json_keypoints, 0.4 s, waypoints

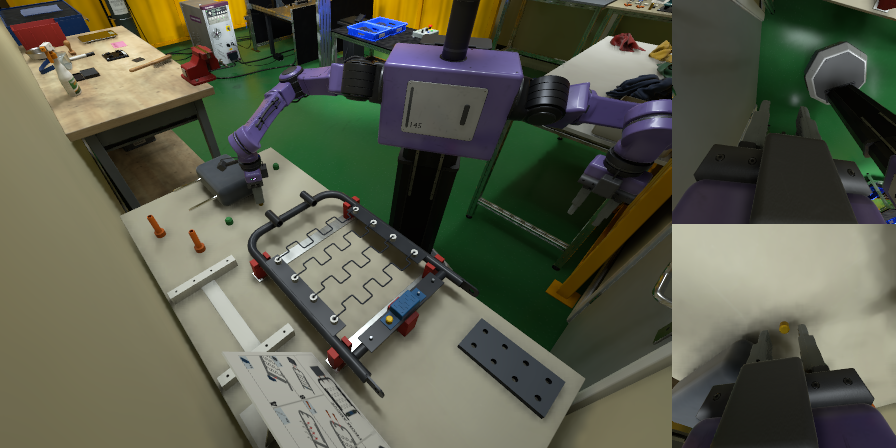R 292 -529 43, 0 0 -100, 83 56 0, 39. L 340 350 251, 0 0 -100, -50 -87 0, 40. Base. Camera 979 -17 750, -65 -22 -73, -31 95 -2
{"right": {"points": [292.6, -529.2, 162.6, 267.6, -545.8, 42.7, 316.7, -512.7, 42.5]}, "left": {"points": [340.4, 349.7, 371.1, 325.5, 324.3, 251.0, 355.3, 375.9, 251.1]}, "base": [0.0, 0.0, 0.000]}

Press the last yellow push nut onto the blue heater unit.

{"right": {"points": [292.6, -529.2, 133.6, 267.7, -546.1, 13.7, 316.6, -512.5, 13.5]}, "left": {"points": [340.6, 349.6, 370.9, 325.6, 324.2, 250.9, 355.4, 375.9, 251.0]}, "base": [-0.1, 0.0, 0.000]}
